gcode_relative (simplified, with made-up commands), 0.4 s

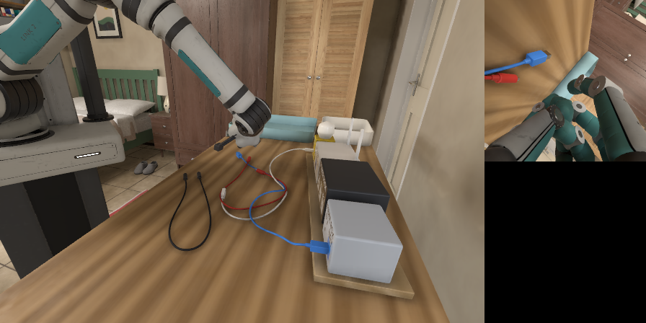R 202 582 919, -76 43 -48, -20 55 81, 23, tips 0 32 89, 17 -5 147, -3 -11 124, 8 -14 107, -14 -5 147. Base. Camera 833 140 1162, -75 52 -40, 57 82 1

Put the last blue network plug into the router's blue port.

G91 G1 X-11.3 Y-8.5 Z-7.2 A2.7 B-11.0 C11.7 S31.5
